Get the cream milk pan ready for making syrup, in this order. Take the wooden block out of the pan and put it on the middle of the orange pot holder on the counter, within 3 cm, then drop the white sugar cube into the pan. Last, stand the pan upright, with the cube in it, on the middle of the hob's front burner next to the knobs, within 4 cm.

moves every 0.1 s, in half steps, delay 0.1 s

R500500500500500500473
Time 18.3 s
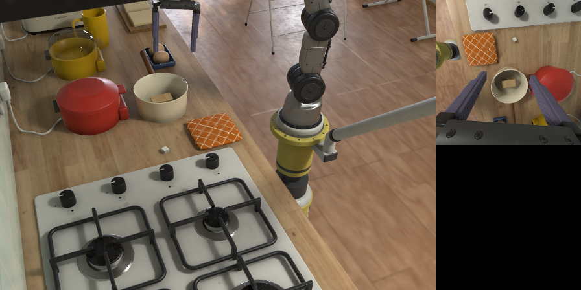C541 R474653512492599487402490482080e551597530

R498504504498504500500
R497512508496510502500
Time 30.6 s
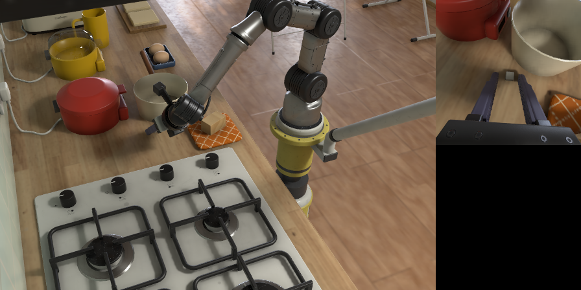C541 R458713509458571557581500559036e531624508

hold
R495500509498498500491
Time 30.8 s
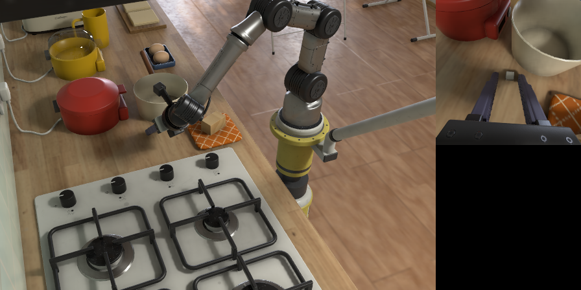C541 R458713509458571557580500559036e531624508

R492500517498498500476
R494500513
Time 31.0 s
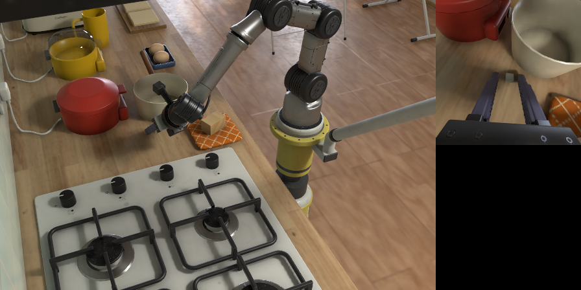C541 R457713511457571556580501560021e531624509

hold
hold
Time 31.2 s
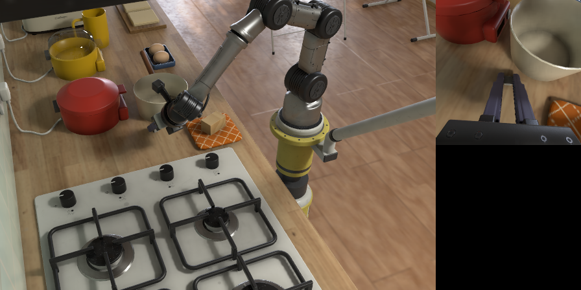C541 R457713512457571556580501560016e531624509

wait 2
R500480500
R500454498
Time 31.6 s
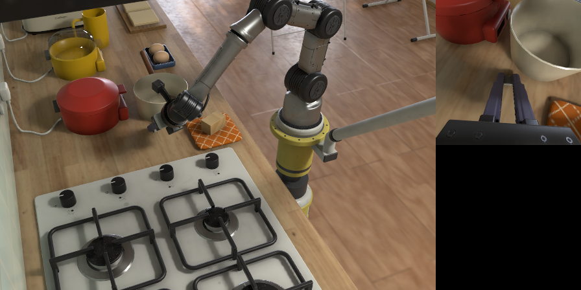C541 R457713512457571556580500560016e531624509

R498426496
R500410500e530472520
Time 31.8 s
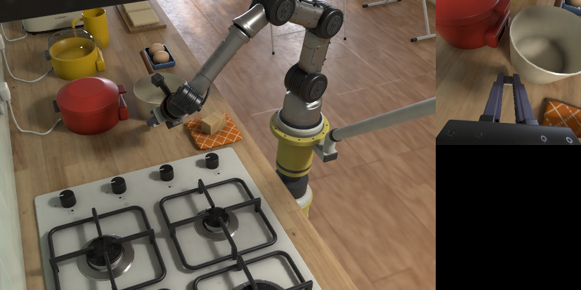C541 R457707511457571556580501560016e533622510

R502412518500494498500
R501428542500486498500
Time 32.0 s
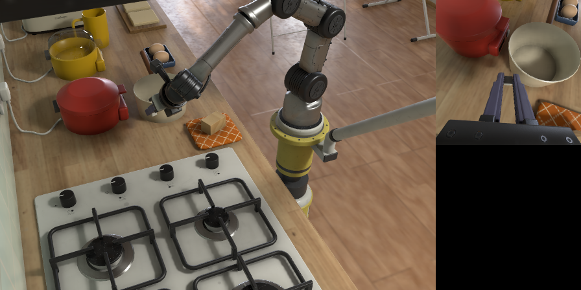C541 R457694513456571555579500562016e538617515

R504460573498478498500
R505490593498472498500
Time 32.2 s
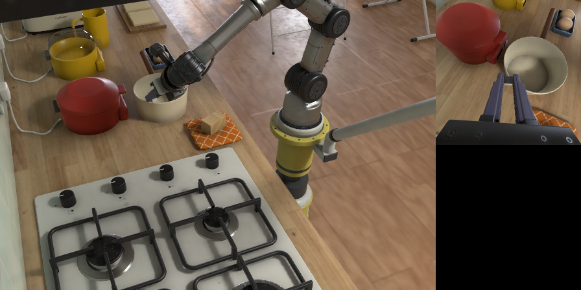C541 R457689520453572551573500568016e544613521

R506520591498470496500
R503542577498472496500
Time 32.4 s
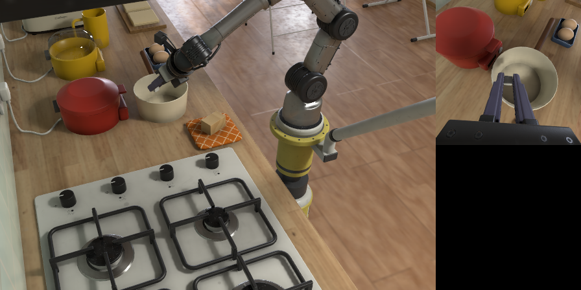C541 R457691530448573544565500576016e551612527

R502562551498478498500
R501570524498486500500
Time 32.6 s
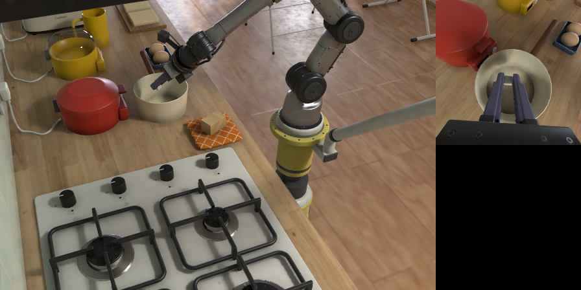C541 R457697537445574539558500581016e553613529

R501562510500492500500
R502546504500496500500
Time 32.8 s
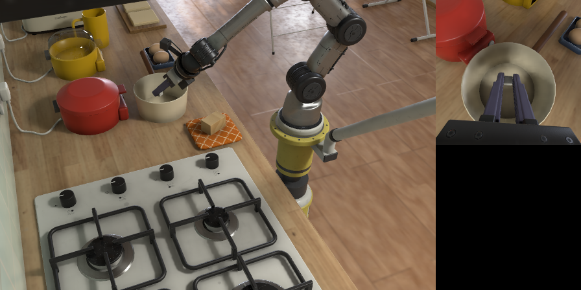C541 R458704538444574537555500583016e551616528

R500524502498498500500
R500508500
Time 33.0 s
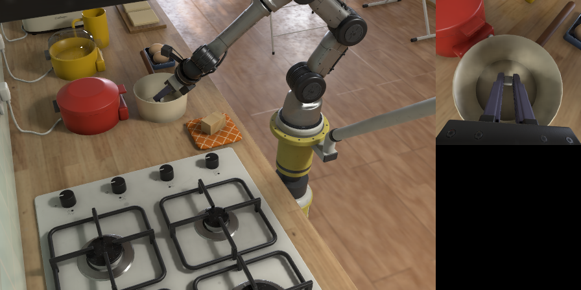C541 R458707538444574536555500584016e550617528

hold
hold
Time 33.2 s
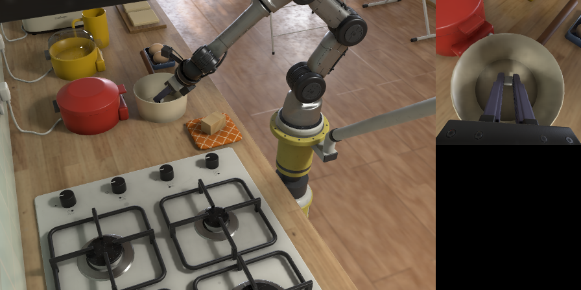C541 R458707538444574536554501584016e550617528

R500500500500500500511
hold
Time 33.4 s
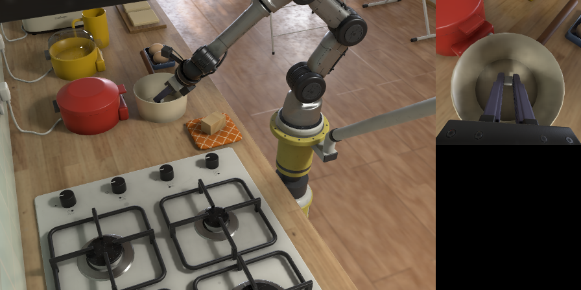C541 R458707538444574536554501584016e550617528

hold
hold
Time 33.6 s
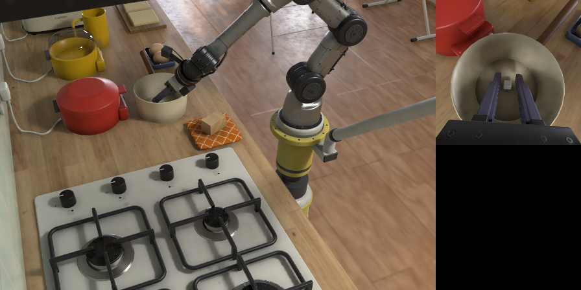C541 R458707538444574536554501584027e550617528

hold
hold
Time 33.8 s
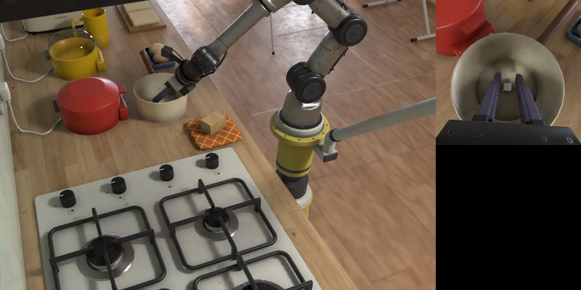C541 R458707538444574536554501584027e550617528

R500488498502492500510
R499474494504484500500
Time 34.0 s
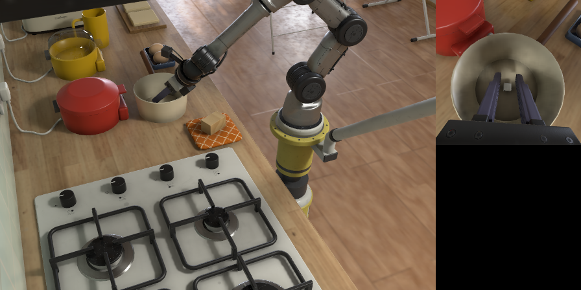C541 R458707538443574535552500585029e551616529

R497458490504476500500
R498448486504468500500
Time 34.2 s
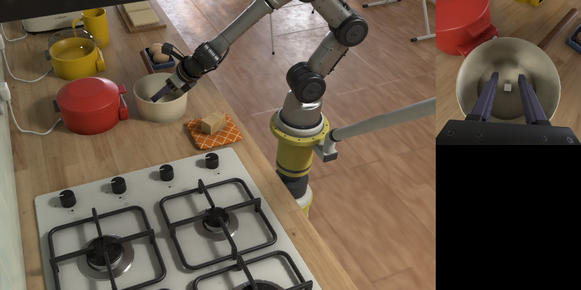C541 R457704537441574533547499588037e552616529

R498444482506464501500
R499448476508464501500
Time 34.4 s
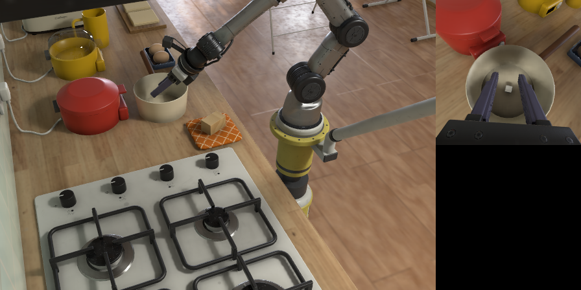C541 R457696535436573524532497595037e558611530

R500458466506464503500
R501472454506464503500
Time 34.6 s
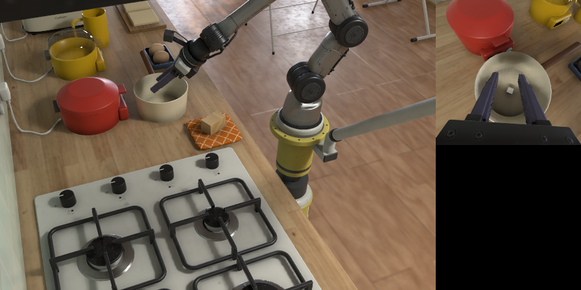C541 R457692532433572519522495597037e560609531

R501490442506464501500
R501508438506466501500
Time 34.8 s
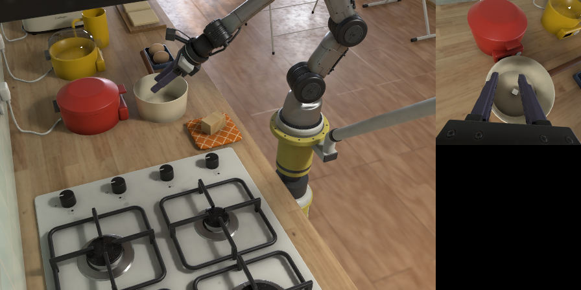C541 R457689525430571509506492600037e562606531

R501534454504476500500
R501556476500486500500
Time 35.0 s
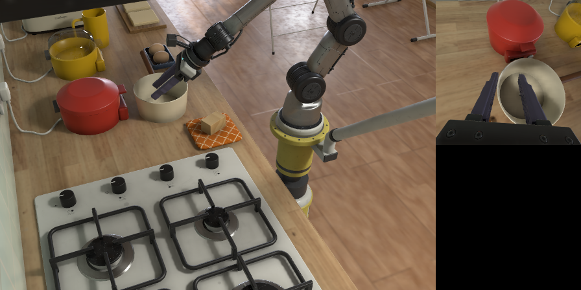C541 R457691520429570505497491600037e562606531

R501556490
R500544498
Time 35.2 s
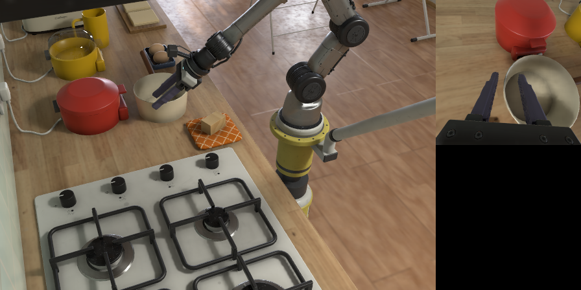C541 R458699518429571502493491599037e560612531

R500524500
hold
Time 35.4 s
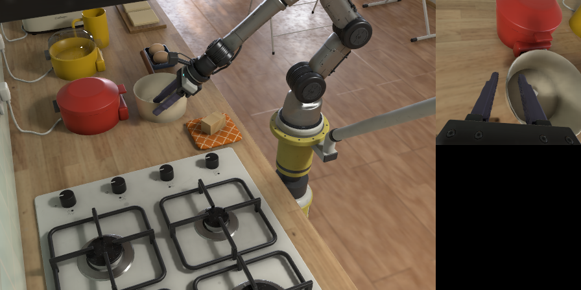C541 R457702518429571502493491599037e560615531

hold
R500500500500500500464
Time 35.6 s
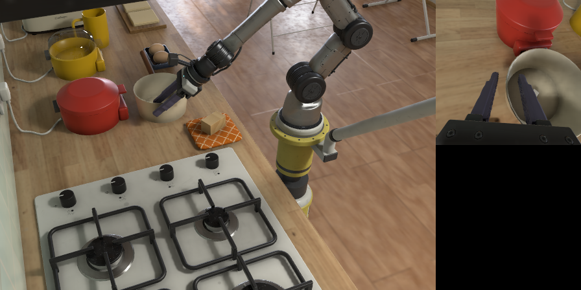C541 R458702518429571502493491599037e560615531

hold
hold
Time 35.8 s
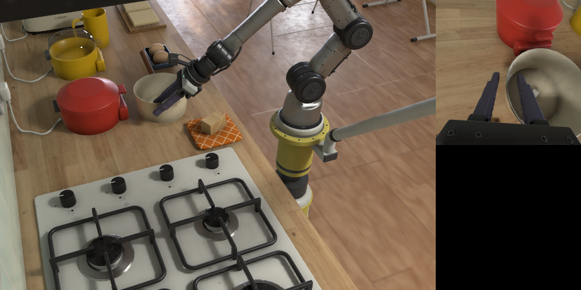C541 R458702518429571502493491599026e560615531

hold
hold
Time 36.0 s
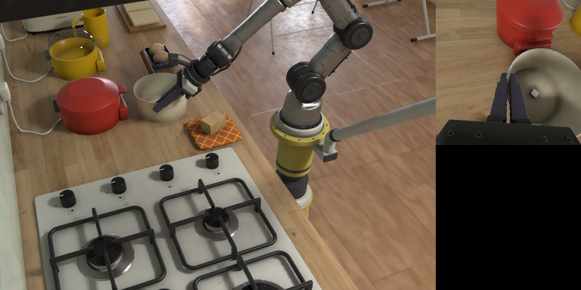C541 R458702518429571502493491599003e560615531

hold
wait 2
R500478500
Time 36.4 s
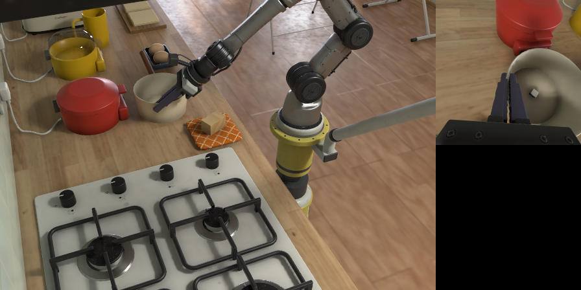C541 R458702518429570502494491599003e560615531

R500456500e510468503
R500432500
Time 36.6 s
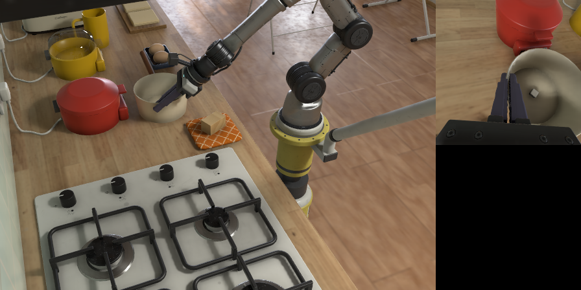C541 R458699518429571501493492599003e560611531

R503420494504498500500
R510420481504494500500
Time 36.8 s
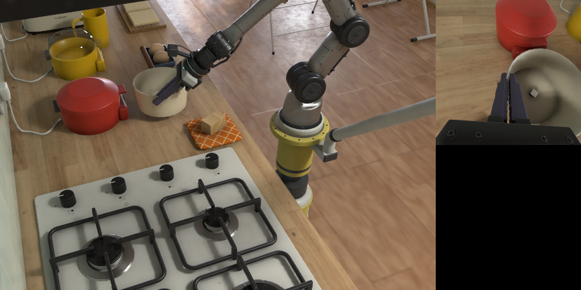C541 R458692518429571501494492599003e562605531

R520430464504488502500
R531452439502482502500
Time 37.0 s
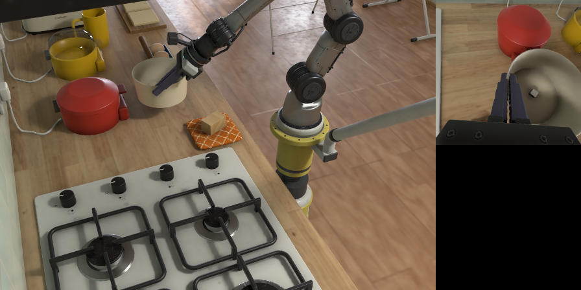C541 R459684515429571500491491599003e566601532

R541472420502476500500
R551486407502472500500
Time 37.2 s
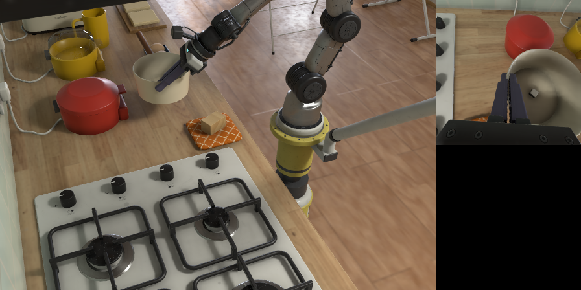C541 R463680508429571495484491598003e569600534

R554494400502470502500
R556500398502470502500
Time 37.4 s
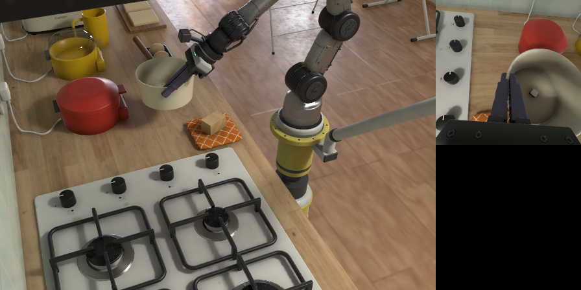C541 R469678497430571487474491596003e571601536

R556500398502468500500
R556500398502468500500
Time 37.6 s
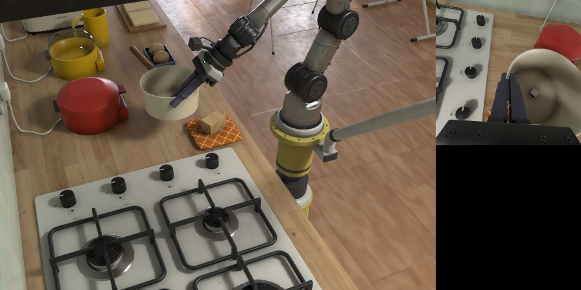C541 R474679489431570482466491594003e571601537

R558500398502468500500
R558498396500468502500
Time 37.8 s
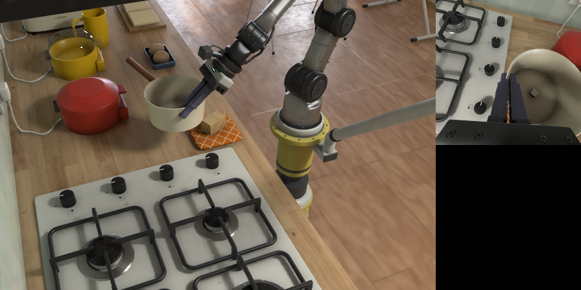C541 R481679475435571472453491588003e569601538

R556498396500468502500
R556500396502468502500
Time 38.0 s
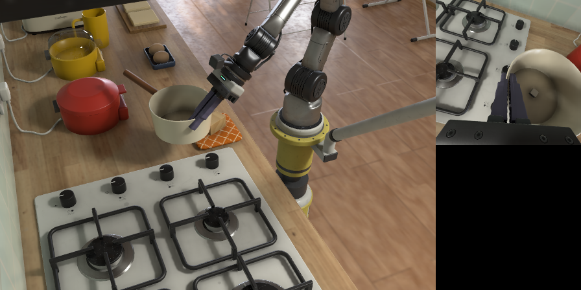C541 R486679467438571466445491583003e567601537

R558500396502468502500
R560500398500470500500
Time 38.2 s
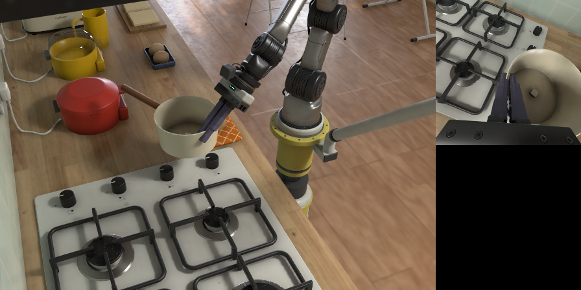C541 R494679453443571458434491574003e563601533

R558498398500470500500
R558498398502468502500
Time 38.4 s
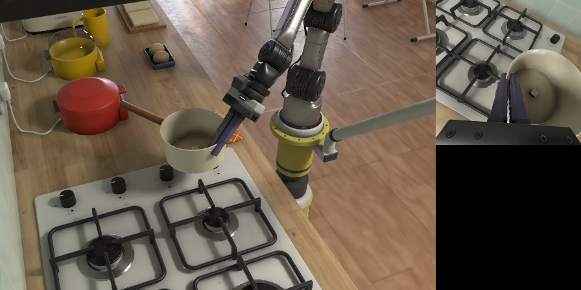C541 R501679442449571452426492567003e561600529

R558500398502470504500
R555506406500472502500
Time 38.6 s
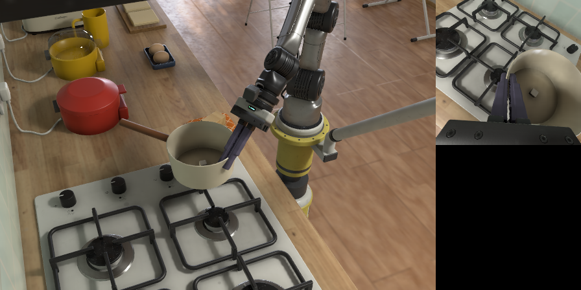C541 R505680434453571448420491560003e560600526

R547516421500476502500
R530526447500484502500
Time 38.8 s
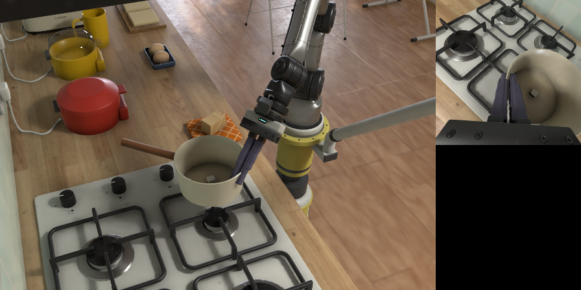C541 R513681421460571442413491549003e558601517

R517534472500492502500
R505534489
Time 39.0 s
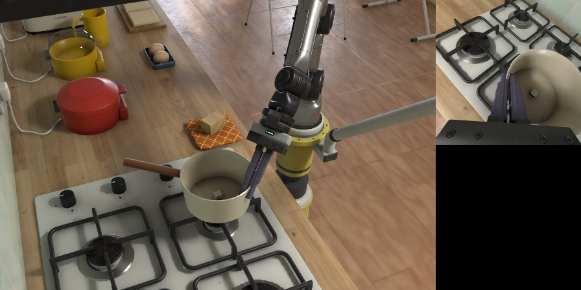C541 R515684417462571440411491545003e557602515

R500528498
R500516502
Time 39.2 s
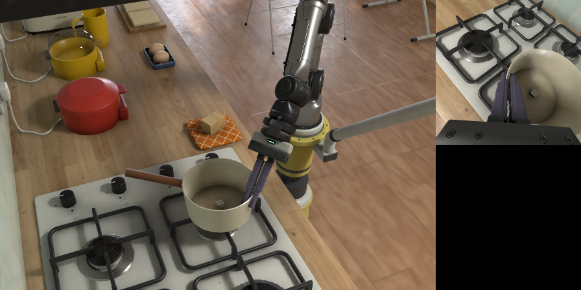C541 R516689415463571439411492544003e557605512

hold
R500500500
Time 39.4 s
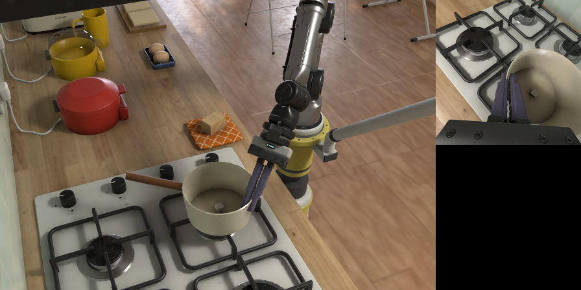C541 R516690415463570439411491544003e557606512

hold
R500500500500500500531
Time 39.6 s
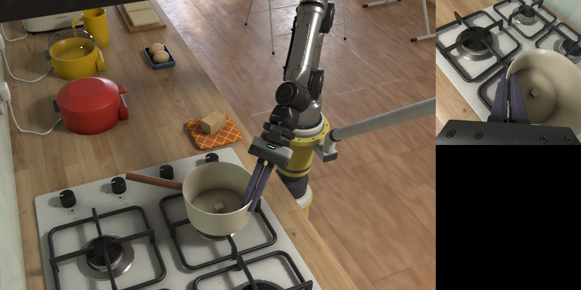C541 R516690415463570440411491544003e557606512

hold
hold
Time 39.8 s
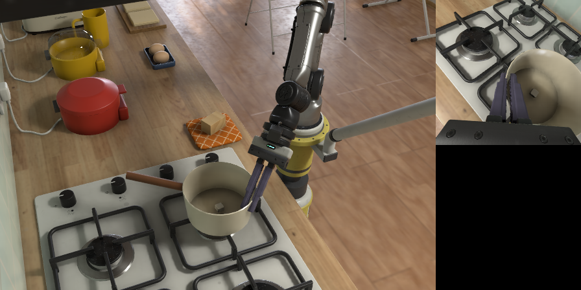C541 R516690415463570439411491544020e557606512

hold
R500502500
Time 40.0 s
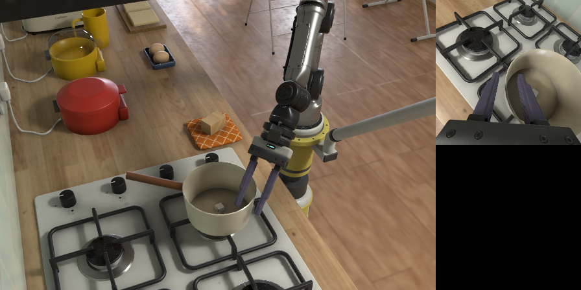C541 R516690415463570439411491544034e557606512

hold
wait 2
R502482502
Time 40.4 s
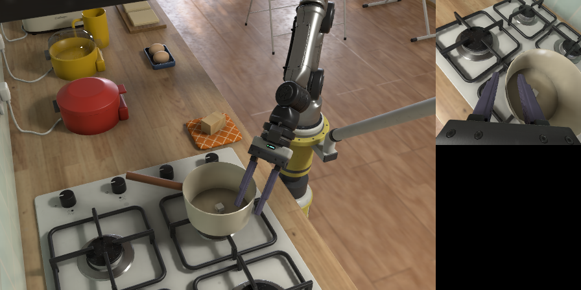C541 R516690415463570439411491544034e557606512

R503462506e506482519
R508440515e510474535
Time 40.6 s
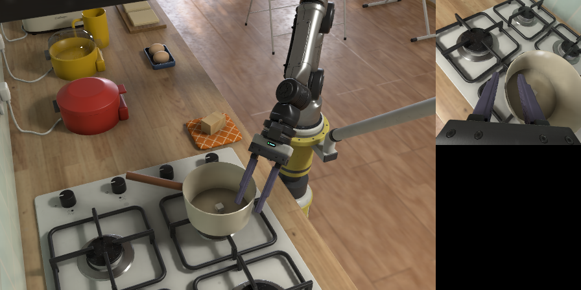C541 R516687415463570439411491544034e557605512

R515426526
R526430539
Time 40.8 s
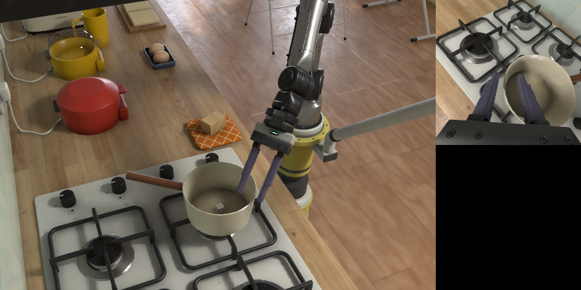C541 R518678418463570439411491544034e559600519

R530444550
R527462543
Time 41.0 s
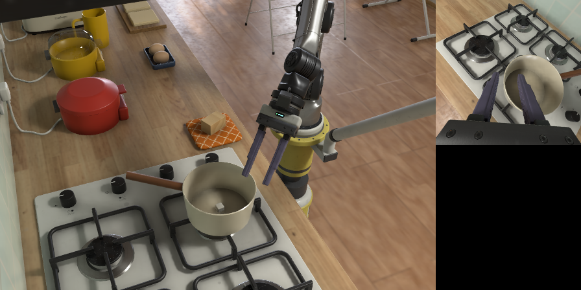C541 R521671424463570439411491544034e561598527

R519476530
R508488515
